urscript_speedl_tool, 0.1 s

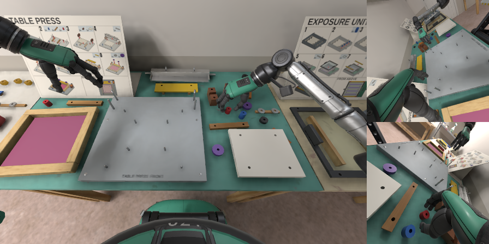R 186 413 357, -1 100 0, -100 -1 0, 38, tips 15 20 124, 24 73 125, 6 73 125, -10 40 66, -22 39 60. L -328 282 336, 0 100 0, -97 0 -26, 96, tips 15 12 123, 24 -105 124, 6 -106 125, -10 -40 66, -21 -39 60. Base. Head 0 46. Camera 440, 0 82 57, 100 0 0

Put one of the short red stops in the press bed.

speedl(in_tool([0.000, 0.000, 0.000, 0.00, 0.00, 0.00]), a=5) # right
rq_move(154) # right
set_thumb([0.000, 0.000, 0.000]) # right
set_index([0.000, 0.000, 0.000]) # right
set_middle([0.000, 0.000, 0.000]) # right
set_ring([0.000, 0.000, 0.000]) # right
set_little([0.000, 0.000, 0.000]) # right
speedl(in_tool([0.000, 0.000, 0.000, 0.00, 0.00, 0.00]), a=5) # left
rq_move(0) # left
set_thumb([0.000, 0.000, 0.000]) # left
set_index([0.000, 0.000, 0.000]) # left
set_middle([0.000, 0.000, 0.000]) # left
set_ring([0.000, 0.000, 0.000]) # left
set_little([0.000, 0.000, 0.000]) # left
set_base([0.000, 0.000, 0.00])
set_head([0.00, 0.00])
